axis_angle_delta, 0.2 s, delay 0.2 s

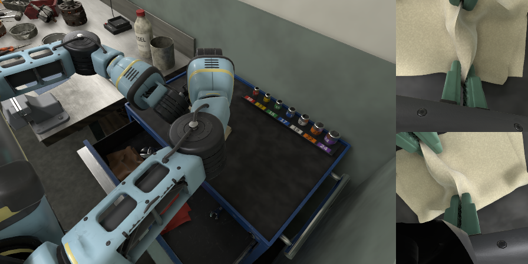R 585 -9 193, 0 0 -100, 0 100 0, 2. L 512 -35 158, 41 0 -91, 10 -99 4, 5. Base. Camera 188 -381 761, 44 45 -78, 73 -69 1

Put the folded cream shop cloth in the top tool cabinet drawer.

right position: 0.2 -0.1 0.7; rotation: 0.01 0.02 1.00 1.0; gripper: 0.0
left position: -0.2 0.0 0.4; rotation: -0.61 0.67 -0.42 0.4; gripper: 0.7
base: 0.0 0.0 0.0
